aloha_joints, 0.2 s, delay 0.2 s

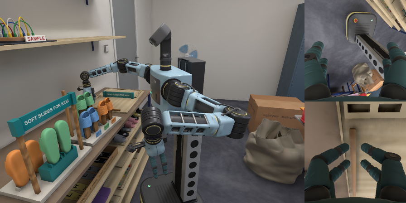R joints 105 59 -122 63 -73 80 -62, 520 -481 61, -5 3 -100, -47 -88 0, 21, tips 19 -19 131, 19 18 131, -19 19 131, -19 -18 131. L joints 104 118 -95 123 -68 105 -78, 242 413 138, -13 -37 -92, 6 -93 36, 112, tips 19 66 131, 19 -66 131, -19 -66 131, -19 66 131. Torso joints 657. Base. Camera 399 956 594, -25 -90 -37, -96 27 -2
[1.821, 2.062, -1.654, 2.145, -1.194, 1.839, -1.356, 1.00, 0.019, 0.066, 0.131, 0.019, -0.066, 0.131, -0.019, -0.066, 0.131, -0.019, 0.066, 0.131, 1.829, 1.028, -2.122, 1.094, -1.271, 1.389, -1.090, 0.18, 0.019, -0.019, 0.131, 0.019, 0.018, 0.131, -0.019, 0.019, 0.131, -0.019, -0.018, 0.131, 0.657, 0.000, 0.000, 0.000]

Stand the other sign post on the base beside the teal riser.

[1.821, 2.062, -1.654, 2.145, -1.194, 1.839, -1.355, 1.00, 0.019, 0.066, 0.131, 0.019, -0.066, 0.131, -0.019, -0.066, 0.131, -0.019, 0.066, 0.131, 1.765, 1.004, -2.118, 1.050, -1.257, 1.342, -1.111, 0.18, 0.019, -0.019, 0.131, 0.019, 0.018, 0.131, -0.019, 0.019, 0.131, -0.019, -0.018, 0.131, 0.657, 0.000, 0.000, 0.000]
